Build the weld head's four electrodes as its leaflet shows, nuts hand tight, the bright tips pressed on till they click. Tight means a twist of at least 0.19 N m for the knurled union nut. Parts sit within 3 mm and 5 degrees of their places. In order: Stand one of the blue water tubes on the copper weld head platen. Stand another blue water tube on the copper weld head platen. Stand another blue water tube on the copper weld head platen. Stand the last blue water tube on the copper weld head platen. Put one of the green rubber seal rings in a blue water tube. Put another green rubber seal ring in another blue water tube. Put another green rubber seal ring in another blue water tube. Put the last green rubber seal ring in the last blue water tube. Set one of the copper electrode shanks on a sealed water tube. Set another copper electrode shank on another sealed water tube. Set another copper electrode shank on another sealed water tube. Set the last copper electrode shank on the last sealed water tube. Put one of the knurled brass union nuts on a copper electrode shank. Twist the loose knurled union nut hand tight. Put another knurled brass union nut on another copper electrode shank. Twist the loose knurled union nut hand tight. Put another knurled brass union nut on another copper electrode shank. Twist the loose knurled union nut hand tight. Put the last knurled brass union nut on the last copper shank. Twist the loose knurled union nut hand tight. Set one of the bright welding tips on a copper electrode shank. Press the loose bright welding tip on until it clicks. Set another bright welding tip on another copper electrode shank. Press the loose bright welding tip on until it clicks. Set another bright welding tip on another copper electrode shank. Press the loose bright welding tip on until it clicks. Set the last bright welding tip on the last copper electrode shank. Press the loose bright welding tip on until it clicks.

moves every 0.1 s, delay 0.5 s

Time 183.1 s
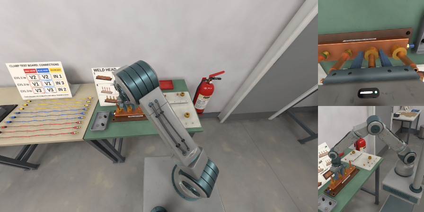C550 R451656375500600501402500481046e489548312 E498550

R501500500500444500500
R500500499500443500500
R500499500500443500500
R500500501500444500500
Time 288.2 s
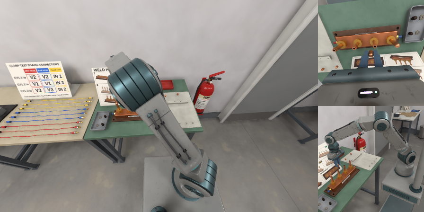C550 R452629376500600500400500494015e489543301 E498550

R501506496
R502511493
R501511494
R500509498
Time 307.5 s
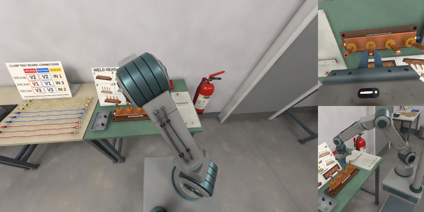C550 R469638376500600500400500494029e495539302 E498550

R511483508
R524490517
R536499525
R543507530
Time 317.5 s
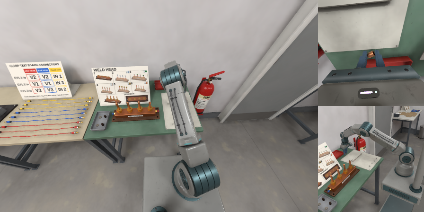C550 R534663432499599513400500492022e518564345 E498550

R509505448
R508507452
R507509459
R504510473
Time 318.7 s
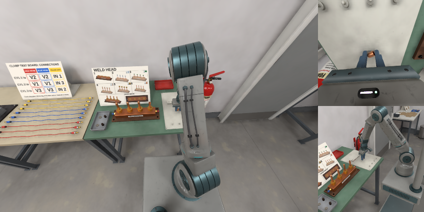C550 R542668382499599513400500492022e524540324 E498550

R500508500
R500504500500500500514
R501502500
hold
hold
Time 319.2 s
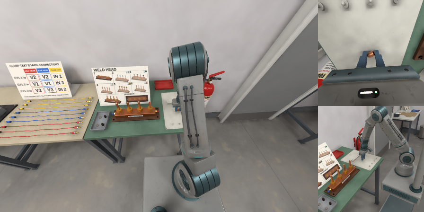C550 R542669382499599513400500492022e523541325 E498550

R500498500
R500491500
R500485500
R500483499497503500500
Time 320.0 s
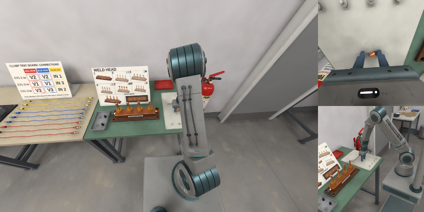C550 R542669382499599512400500492036e523541325 E498550

R501499499488515501500
R501499498488515502500
R501499499488515503500
R500499499489515504500
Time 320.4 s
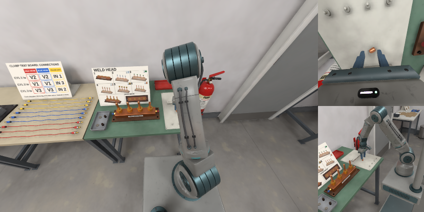C550 R542663382500600505400500502036e519541323 E498550

R500499499489515504500
R499499499489515505500
R500499499489515506500
R499499499490515506500
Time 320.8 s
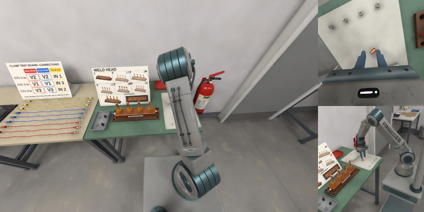C550 R543663381497599488403500523030e516546328 E498550

R499499500490515506500
R498499500490515507500
R499499501491515508500e512513513
R499499501492515509500
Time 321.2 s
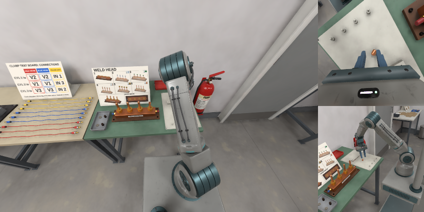C550 R543662381487596474410500544030e518551335 E498550

R498499501492515509500
R499499501492515509500
R498500501493515509500
R498501501494513509500
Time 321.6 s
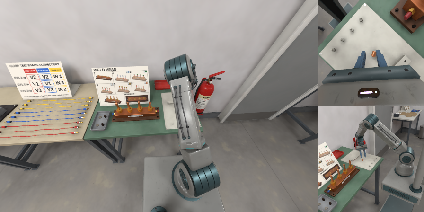C550 R542661380471589464423500563030e523557341 E498550

R499501502495511508500
R499501502497507505500
hold
R500500499
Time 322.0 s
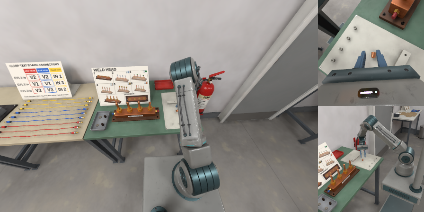C550 R541661381452579463438500579030e529561346 E498550

hold
hold
hold
R499505502500498500500
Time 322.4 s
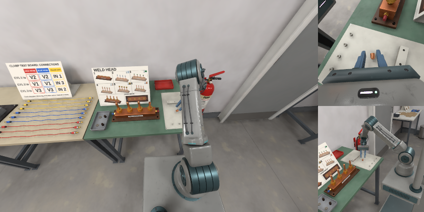C550 R541661382438570466452500588030e535564348 E498550

R498511503500496500500
R498516502
R499518500
R500513500
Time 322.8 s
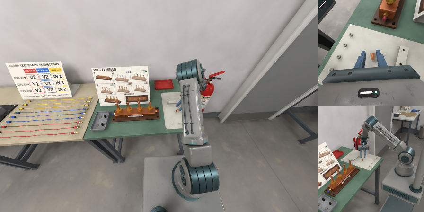C550 R541661381438571466452500588030e535564348 E498550

R500506500
hold
hold
R500500500501500499470
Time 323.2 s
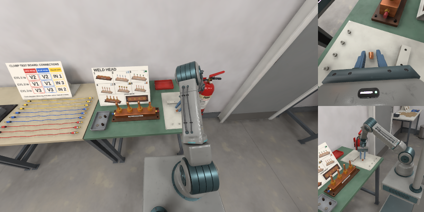C550 R540666382439571464449500586030e535567350 E498550

hold
R500500500500500500500
hold
R500499500
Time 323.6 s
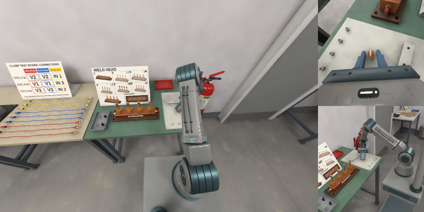C550 R540669382439571464449500586030e535569351 E498550

R500494500
R501489500501501498500
R503491502504502493500e488485490
R505496503507503487500e481482487
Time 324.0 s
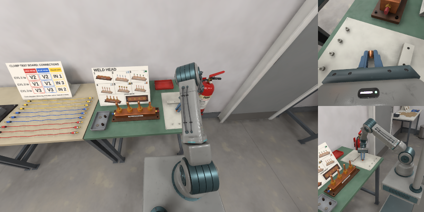C550 R540669382439571464449500586015e535569351 E498550

R505499503509504484500e478481485
R506499504509505484500
R506500504508505484500
R506501504508504484500
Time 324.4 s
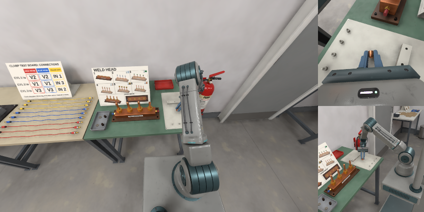C550 R540666382441573466450500587015e535567350 E498550

R506501503508504483500
R507500503507504483500
R507500503507504483500
R507500503507504483500
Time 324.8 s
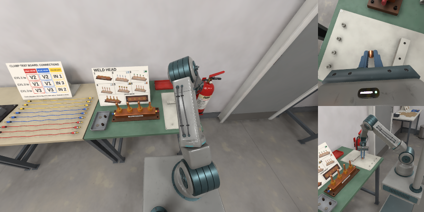C550 R543666384457588479456499590015e527560344 E498550

R507500503507505483500
R507500503506505483500
R507500503506504483500
R507499503506504483500
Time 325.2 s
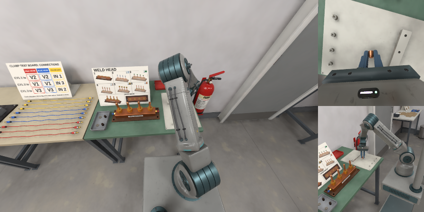C550 R546666386478597491461500592015e517554337 E498550

R507499502505505483500e463515490
R507499502505505482500e460521491
R507499502505504482500e460525490
R508499502505504482500
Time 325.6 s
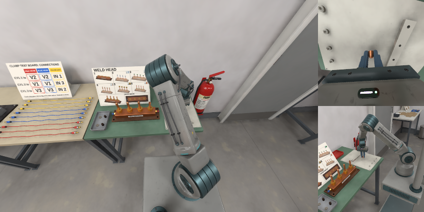C550 R549666387506600502468500595015e504553330 E498550

R508499502504504482500
R507499502504505482500
R506499502504505482500
R506499502504504483500
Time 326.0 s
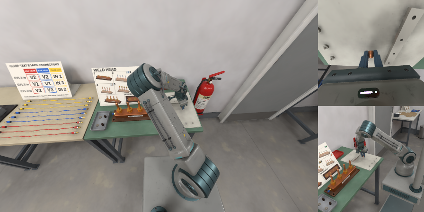C550 R552666388531595508475500597015e488561326 E498550

R506500502503503485500
R505502501502503487500
R503506500501502492500
R501510500
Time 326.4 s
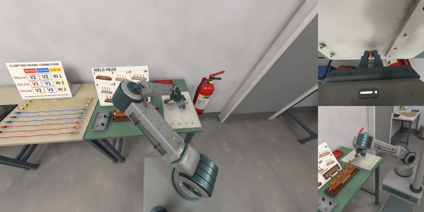C550 R555665388552584510481500598015e475572323 E498550

R501509500
R500506500
hold
hold
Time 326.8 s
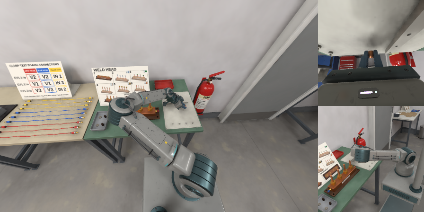C550 R557666389569571510486500599015e464591320 E498550

hold
R500500499500500500515
hold
R500500500
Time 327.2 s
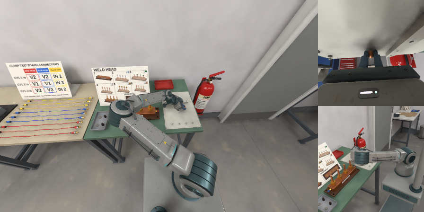C550 R557669389570571510486500599015e463595321 E498550

hold
R501496500
R500488500
R500482500500499501500
R500480500500497502500
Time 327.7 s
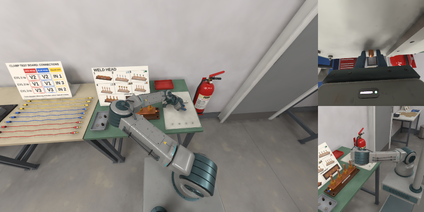C550 R557669389570571510486500599030e463595321 E498550

R500484501499493504500
R500492502498488506500
R501498503497484508500
R500500502497483508500
R499500501497483508500
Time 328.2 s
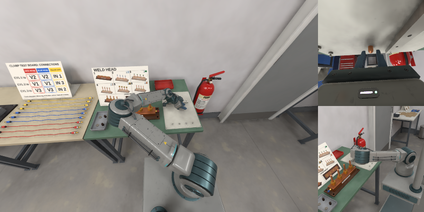C550 R557665389570571511485500599030e463591320 E498550

R499500501496484508500
R499500502496484508500
R499500501495484508500
R499500500494483507500
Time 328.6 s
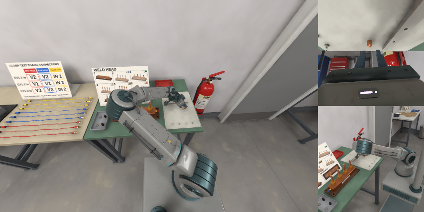C550 R557661390561577519469500595030e470575319 E498550

R499500501494483507500
R499500501494484507500
R499500500494484507500
R499500499493483506500
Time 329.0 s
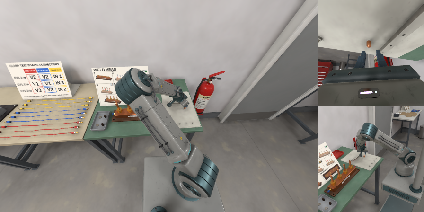C550 R556661390544585529445500583030e492552320 E498550

R500500499493483505500
R500499500493484505500
R500499499492484505500e524496504
R500500498492484504500
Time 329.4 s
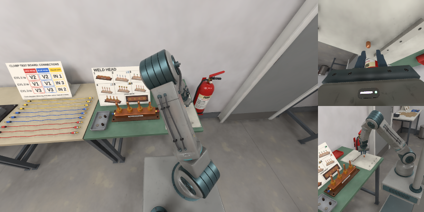C550 R556661391528591530426500567030e511542321 E498550

R499501499492483504500
R500501499492483503500
R501501498491484502500
R501501498491484502500
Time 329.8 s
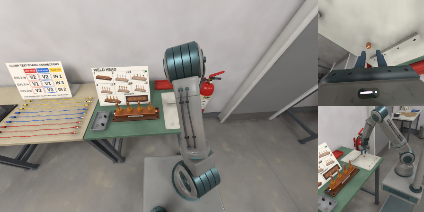C550 R556661391514596526412500547030e524539322 E498550

R502501498491484502500
R502502498492485501500
R501502498493486500500
R500502499495490500500
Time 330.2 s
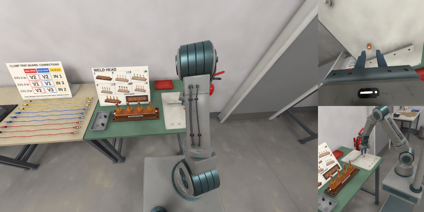C550 R556661390505598518404500527030e529540324 E498550

hold
R501500500499499500500
R500500500
hold
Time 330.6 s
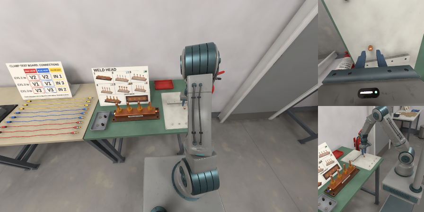C550 R556662389500600505400500503030e533542327 E498550

R500504500
R501511500
R502516501
R501517500
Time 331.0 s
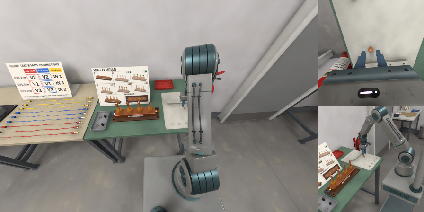C550 R557662389500600500400500494030e534543329 E498550

R500513500
R500508500
R500503500
hold
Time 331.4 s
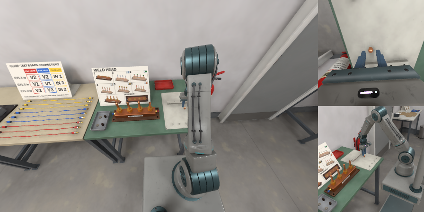C550 R557664389500600500400500494030e534544331 E498550

hold
R500499500500500500470
hold
R500500500
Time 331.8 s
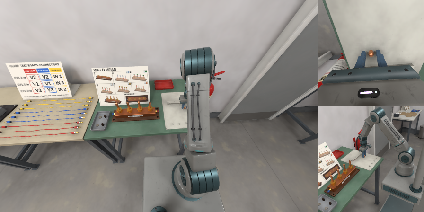C550 R557670389500600500400500494030e534547334 E498550

hold
R500499500
R500492500
R497485500
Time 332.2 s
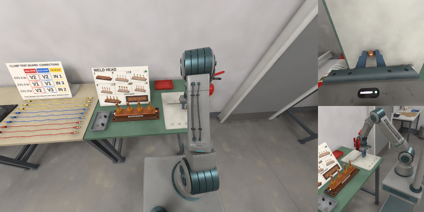C550 R557670389500600500400500494015e534547334 E498550

R485477498
R473472496
R463470494
R458470493
R455471493500500500500
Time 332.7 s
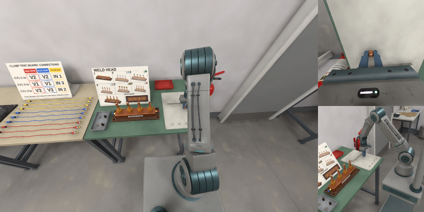C550 R557668389500600500400500494015e534546333 E498550

R453472493e481489475
R453474493e482491477
R453475493
R453476493
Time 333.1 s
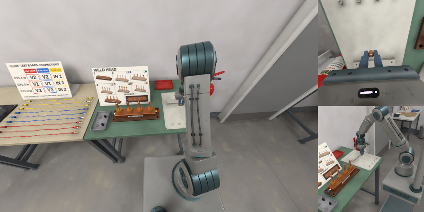C550 R542654387500600501400500494015e527538322 E498550

R452476493
R451477493
R451479492
R454484493
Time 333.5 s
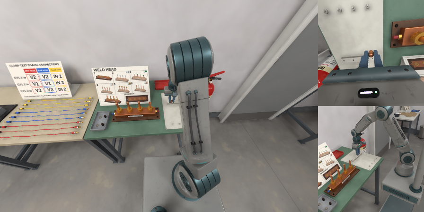C550 R525644384500600501400500494015e521534314 E498550

R459488494
R472496496
R484502498
R493503499
